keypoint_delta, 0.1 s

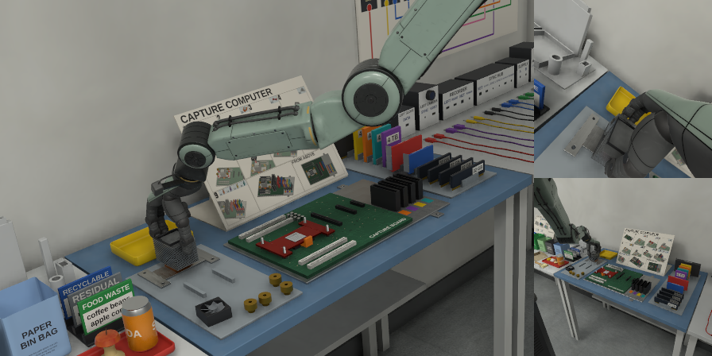R -269 622 1315, 0 100 0, -65 0 76, 74, tips 19 9 149, 31 102 150, 8 103 150, -13 49 71. Base. Camera 1493, -4 36 93, 99 11 0

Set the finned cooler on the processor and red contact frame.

R504476500489500512508499490t502527497i499486499m500488498r500501497 B500500500
